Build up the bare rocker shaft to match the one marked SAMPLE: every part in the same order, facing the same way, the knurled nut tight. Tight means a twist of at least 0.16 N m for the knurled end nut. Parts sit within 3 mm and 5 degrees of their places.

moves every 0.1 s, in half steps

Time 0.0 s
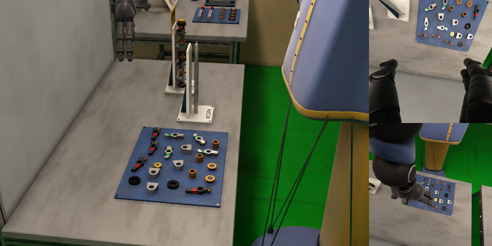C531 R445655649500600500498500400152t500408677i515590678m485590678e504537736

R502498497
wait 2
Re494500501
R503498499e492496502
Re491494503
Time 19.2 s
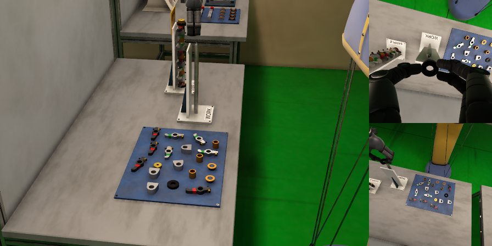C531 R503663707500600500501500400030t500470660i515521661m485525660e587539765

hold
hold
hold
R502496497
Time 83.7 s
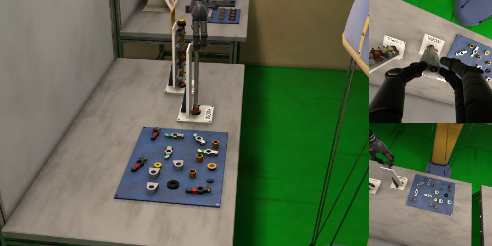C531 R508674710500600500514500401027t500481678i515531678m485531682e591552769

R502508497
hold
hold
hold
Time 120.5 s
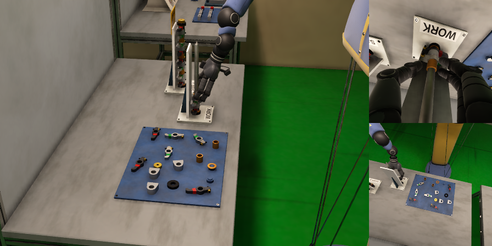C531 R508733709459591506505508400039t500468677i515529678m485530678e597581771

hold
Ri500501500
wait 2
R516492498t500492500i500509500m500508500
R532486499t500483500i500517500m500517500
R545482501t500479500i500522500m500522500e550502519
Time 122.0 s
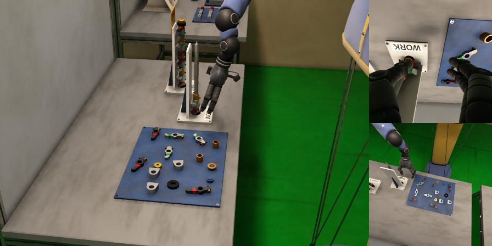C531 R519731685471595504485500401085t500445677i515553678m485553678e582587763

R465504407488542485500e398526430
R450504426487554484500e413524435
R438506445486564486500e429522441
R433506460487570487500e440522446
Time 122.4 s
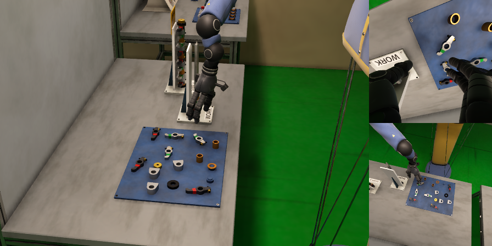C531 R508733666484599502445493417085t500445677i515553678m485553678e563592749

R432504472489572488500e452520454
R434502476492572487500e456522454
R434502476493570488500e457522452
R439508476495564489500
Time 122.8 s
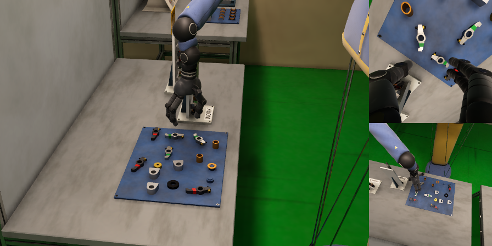C531 R493734660495600501409496458085t500445677i515553678m485553678e552596738

R446514481497558491500
R464526486499538494500
R484534492501518498500
R498526496
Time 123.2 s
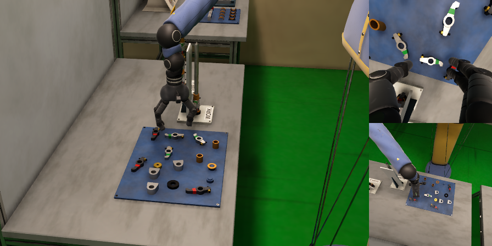C531 R485740657501600500401501487085t500445677i515553678m485553678e547603730

R503514499
R503504499499500502500
hold
hold
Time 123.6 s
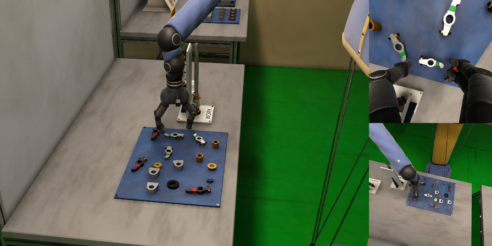C531 R485743657500600500401500488085t500445677i515553678m485553678e547604730

hold
R498510499502502501500
R497524498e493512486
R497532498500502500500
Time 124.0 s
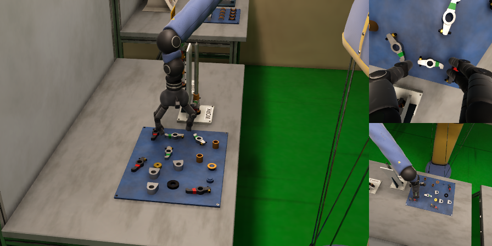C531 R484746657500600500401500489085t500445677i515553678m485553678e546605728

R498530496
R501524498
R503512499
R503502499
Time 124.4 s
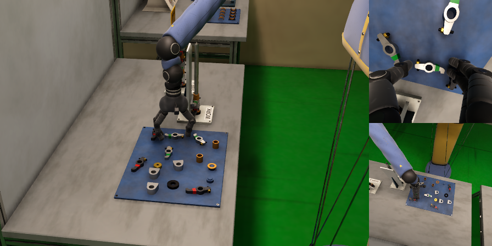C531 R484751657500600500401500489085t500445677i515553678m485553678e546608726

hold
hold
hold
R501498498
R501500498
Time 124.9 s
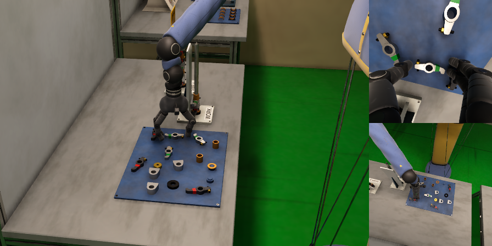C531 R484752657500600500401500489085t500445677i515553678m485553678e546608726

R501502498
R501502498
R501502498
R502502497
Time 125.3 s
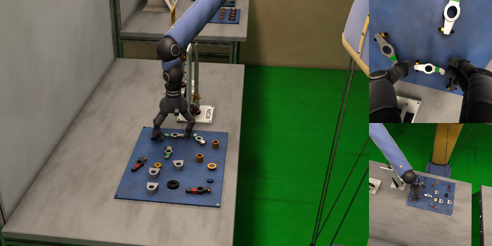C531 R484752657500600500401500489085t500445677i515553678m485553678e546609726

R503496499
hold
hold
R502498497
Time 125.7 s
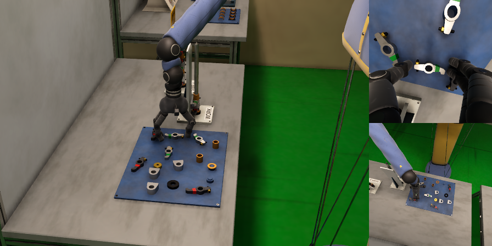C531 R484752657500600500401500489085t500445677i515553678m485553678e547609726

hold
hold
R503496499
R501494498
hold
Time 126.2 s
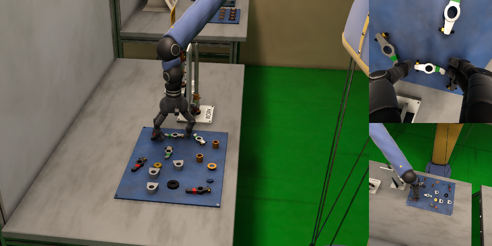C531 R484752657500600500401500489085t500445677i515553678m485553678e546609726

hold
hold
Rt500515500m500489500
Rt500510502m500495502
Rt500509502m500495502
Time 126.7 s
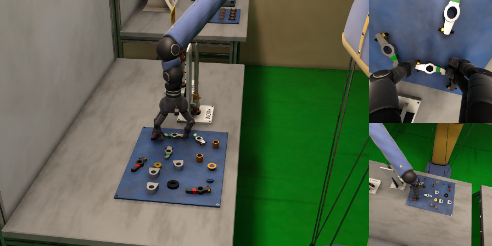C531 R484752657500600500401500489076t500453678i515553678m485549679e546609726

Rt500506503m500495502
Rt500507503m500495503
Rt500509502
Rt500511501m500493502
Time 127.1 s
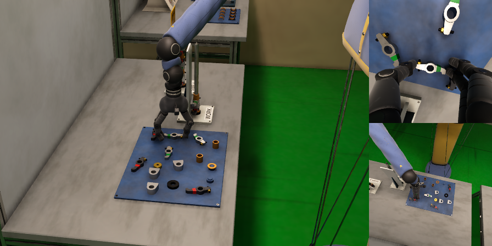C531 R484751657500600500401500489074t500455681i515553678m485550682e546609726

Rm500491501
Rt500508499m500489500
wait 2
R503492499
R503480499
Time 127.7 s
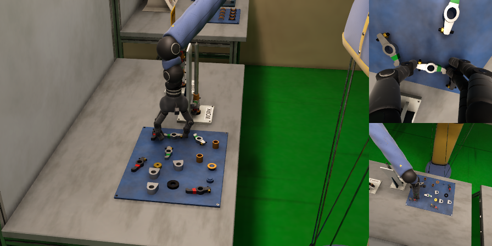C531 R484751657500600500401500489074t500456681i515553678m485551683e547609727

R501464498
R503448499500496500500
R507428504500488500500
R508414510500480500500e502448526
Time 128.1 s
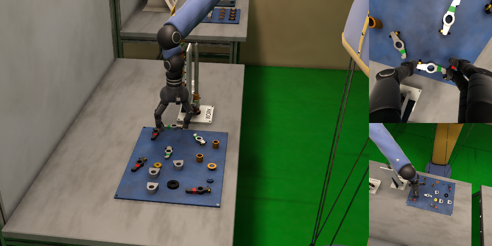C531 R484741658500600500401500485074t500456681i515553678m485551683e548603731

R509402518501470498500
R513396520501460498500
R515392524501454498500
R515392524501454498500e515434532
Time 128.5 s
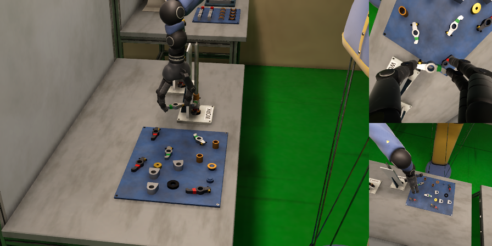C531 R487716663499600500411499454074t500456681i515553678m485551683e551589739

R515390524501454498500e516434530
R515392524499454497500e521436530
R513392523499454497500e523440530
R512392525501456498500e524440528
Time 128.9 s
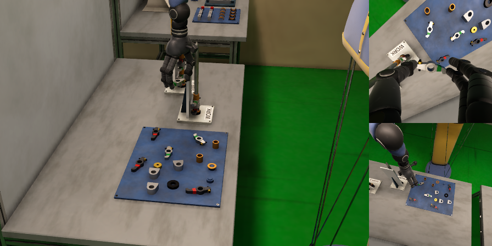C531 R489696668499600500429499430074t500456681i515553678m485551683e556575747

R516392527502456497500
R517392528502454497500
R519396537501454498500
R526406548501456498500
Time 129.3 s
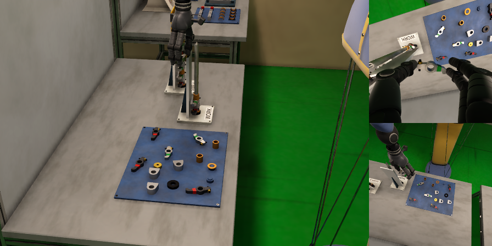C531 R493671677499600500460500408074t500456681i515553678m485551683e564563753

R533420565501460498500e562462544
R540438577501466498500e569468544
R545460585501472498500e575466542
R545480588501478498500e579474543
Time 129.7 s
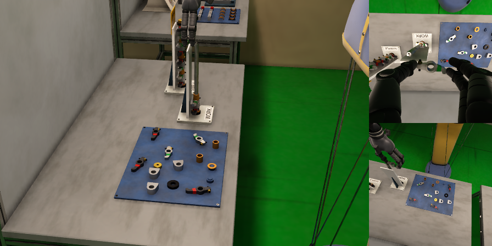C531 R502661695499600500483500401074t500456681i515553678m485551683e579555763

R543492584501482498500e576476538
R540504574501486498500e563470528
R527518547501492498500e536482514
R511524517
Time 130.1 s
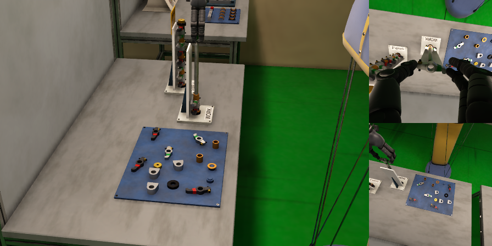C531 R509663708500600500492500400074t500456681i515553678m485551683e593550770

R502520501
R502510497
hold
R504496498
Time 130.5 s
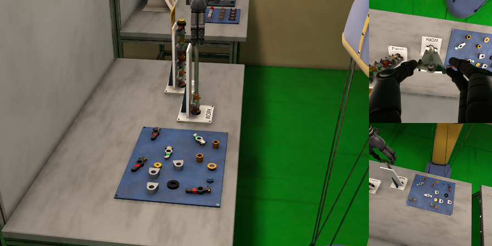C531 R508666709500600500492500400074t500456681i515553678m485551683e593551770

hold
hold
hold
hold
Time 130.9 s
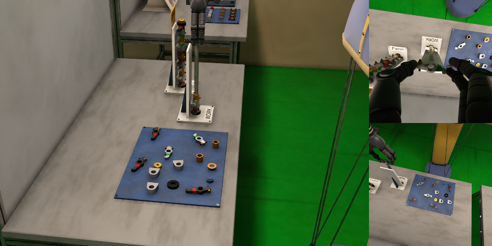C531 R508666709500600500492500400074t500456681i515553678m485551683e592551770

R502498497
R503498495
hold
R502494497
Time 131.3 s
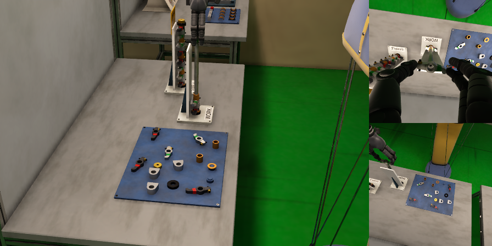C531 R509666708500600500492500400074t500456681i515553678m485551683e592551770

hold
hold
R504506498
R503516499
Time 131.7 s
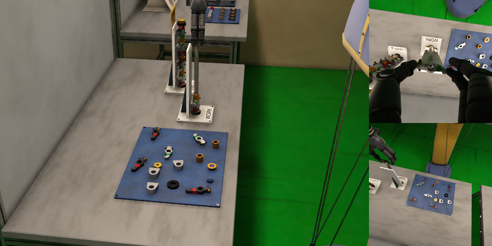C531 R509667708500600500492500400074t500456681i515553678m485551683e592551770

R503518499
R502516497
R502514497
R504512498
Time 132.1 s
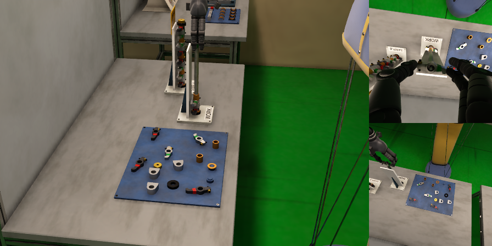C531 R509672709500600500492500400074t500456681i515553678m485551683e591553769

R504510498499498502500
R501510498
hold
R502498497
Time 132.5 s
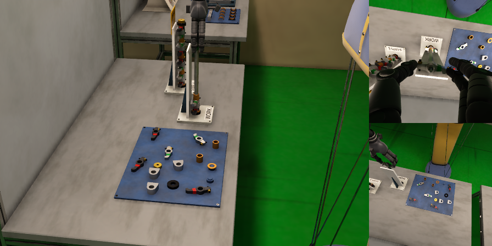C531 R508674709500600500493500400074t500456681i515553678m485551683e591554769

hold
hold
R504512498501500506500
R506532499502500511500
R507544497506500521500e527520513
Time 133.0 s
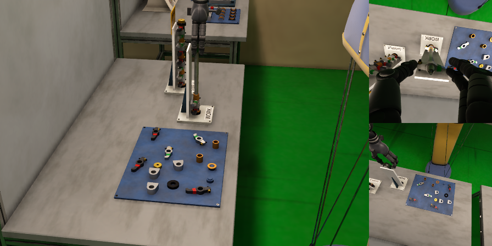C531 R509678709496600501493500400074t500456681i515553678m485551683e593556770

R508550496507500529500e541526518
R511552495507500533500
R509552497507500533500
R508552496507500533500
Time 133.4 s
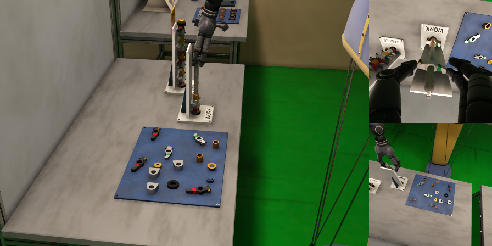C531 R509690709475597506492504400073t500456681i515553678m485551683e601562774

R508558496506500530500e539530514
R507570497504500519500
R505580496
R504588498499500504500
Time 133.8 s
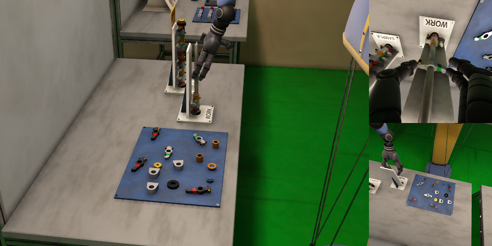C531 R510706708462592510491507401074t500456681i515553678m485551683e602569774

R504584498
R504572498
R504558498e494538494
R504542498
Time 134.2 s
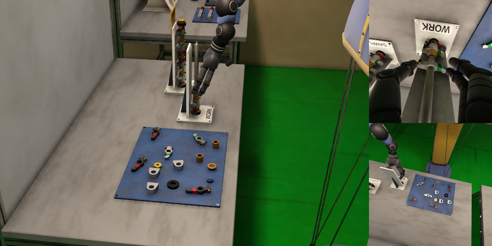C531 R510723709461592510491507401073t500456681i515553678m485551683e598576772

R504528498
R504516498
R504508498
R504502498
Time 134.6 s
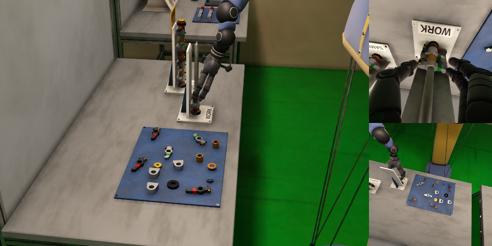C531 R510727709461592510491506401074t500456681i515553678m485551683e597579771

hold
hold
Rt500483499i500512499m500514499
hold
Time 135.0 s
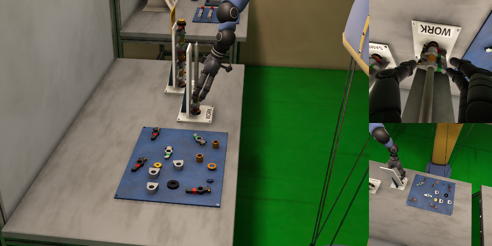C531 R510728709461592509491506401085t500450681i515558678m485555683e597579771

Rt500483499i500510500m500514499
Rt500487498i500505500m500510498
Rt500493496m500505497
Rt500498496m500504497
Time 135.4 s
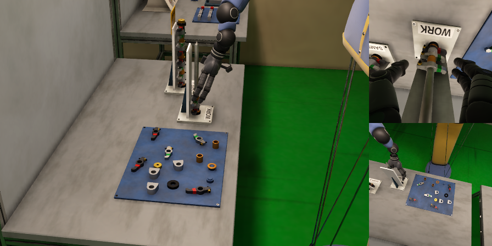C531 R510728708461592509491506401110t500434678i515566678m485567680e597579771

Rt500502498i500501500m500501498
Rt500503499m500499499
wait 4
R503496499
hold
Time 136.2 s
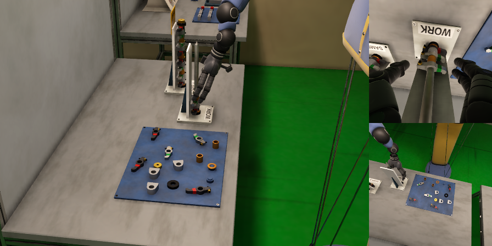C531 R510728709461592509491506401106t500438676i515566678m485567679e597579771

hold
R501498498
hold
R504496498i500495500m500498499
R515490496t500508500i500488500m500490499
R530486494i500488500m500489499
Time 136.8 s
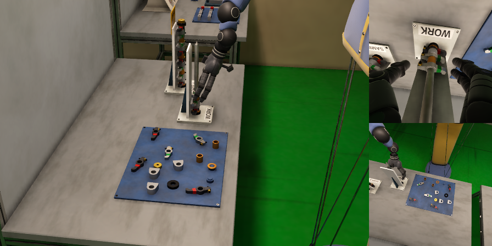C531 R512727708461592509491506401096t500441676i515559678m485561678e598579772

R547480490t500508500i500488500m500488500
R556478484498502499500t500505500i500488500m500487500
R546482456496508495500i500488500m500487500e494496498
R527490427492516490500t500504500i500488500m500488500e449504483
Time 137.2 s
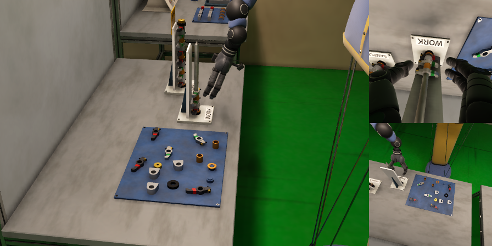C531 R521724704462592509489505401078t500447676i515547678m485548678e602578773

R504498404489522488500t500510500i500488500m500488500e412512463
R490506395488524485500t500512500i500488500m500488500e392518450
R482506392490526486500t500512500i500495500m500490500e384520440
R480506396490528486500t500512500i500495500m500495500e390522434
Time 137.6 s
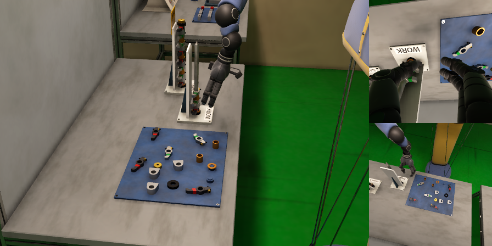C531 R520725680473596506469497405051t500460677i515534678m485533678e581581763

R476504395490528486500t500501500i500498500m500499500e393520429
R472506397492528487500t500503499i500494499m500497499e400522427
R462506398494528491500t500501500i500499500m500500501e408528425
R455506401493528493500t500505500i500499500m500498500e418526424
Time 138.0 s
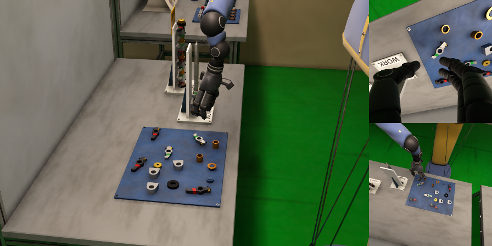C531 R514727660481598505451495413044t500464676i515530678m485531678e558587746

R453506404493528496500t500502501i500501501m500500501e425522424
R450506405493528496500t500501500i500499500m500498500e430524420
R450506405495528497500t500501500i500501500m500500501e436528419
R452504406495528497500m500501500e442526418
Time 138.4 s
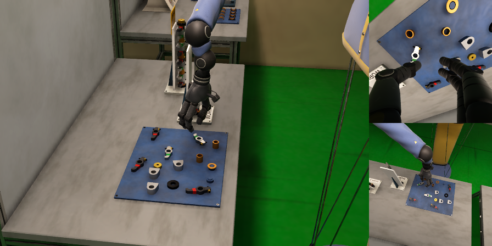C531 R503729639486599504433493426042t500466677i515530678m485531678e542592728

R452504406495528497500i500501500m500501500e446524419
R449504406496530495500e448524415
R450506405496530495500e454528414
R450506405495528497500e460528416
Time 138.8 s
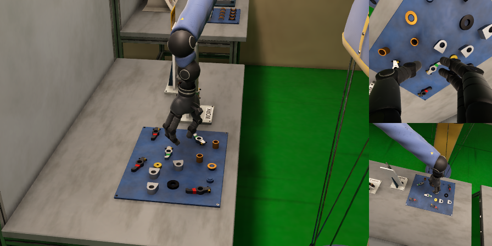C531 R491731616491600503417494445042t500467677i515531678m485532678e530597709

R450506405495528497500e464528414
R451506408498528496500e464524409
R450504405498530496500e468526407
R450506405498530496500e474528406
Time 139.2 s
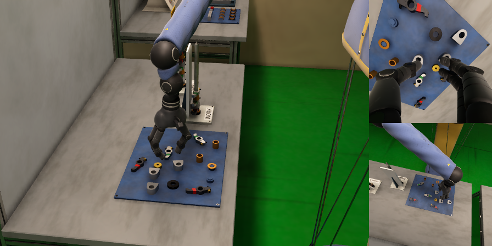C531 R480733596496600502406497465042t500467677i515531678m485532678e522602689

R452506406497528498500e476524402
R453508409497528498500
R455510415499526497500
R464516428499522497500
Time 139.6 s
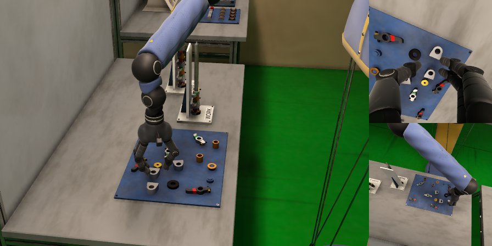C531 R469735576500600501401500485042t500467677i515531678m485532678e518608667

R475528450498514499500
R488534475499508502500
R497526491
R501516498
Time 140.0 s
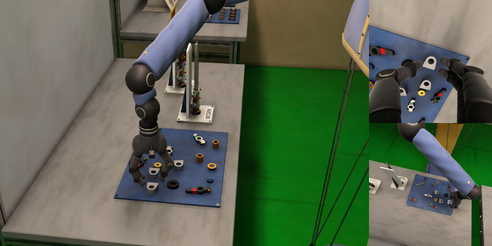C531 R466742571500600500400500491042t500467677i515531678m485532678e518613657

hold
hold
hold
R502512497
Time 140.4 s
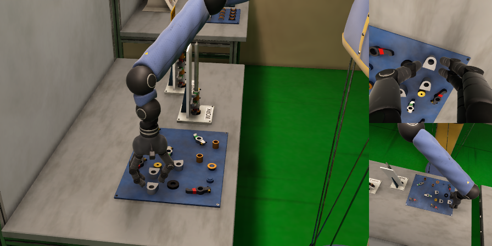C531 R467742571500600500400500490042t500467677i515531678m485532678e518613657

R502526497e502512479
R503532495
R501530496
R503524499
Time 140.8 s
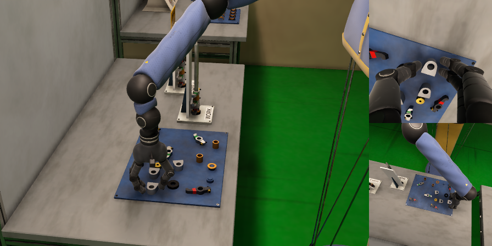C531 R466749571500600500400500490042t500467677i515531678m485532678e519616654

R503512499
R503504499
hold
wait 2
Rt500503501m500497501
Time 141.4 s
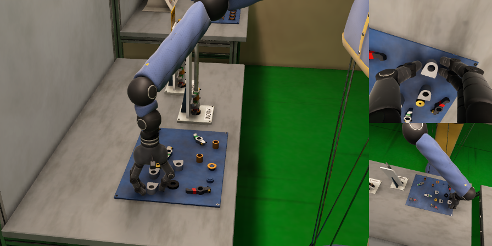C531 R467751571500600500400500490042t500467677i515531678m485532678e520618654

hold
Rt500503501
Rt500503501m500497501
Rt500503501
Rt500503501m500497501
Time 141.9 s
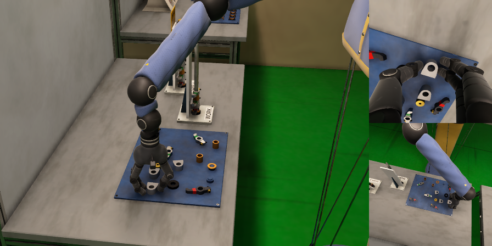C531 R467751571500600500400500490036t500471678i515531678m485528680e520618654

Rt500504500m500497500
Rt500505500m500496500
Rt500505500m500496500
hold
hold
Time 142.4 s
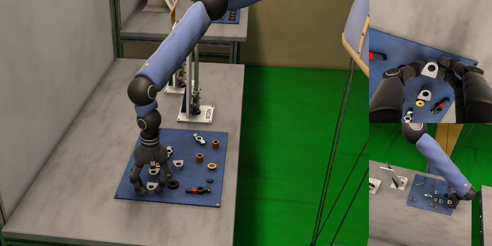C531 R467751571500600500400500490032t500475679i515531678m485526681e520618654

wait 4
R501500498
hold
hold
hold
R503490499
R503478499
R502464501
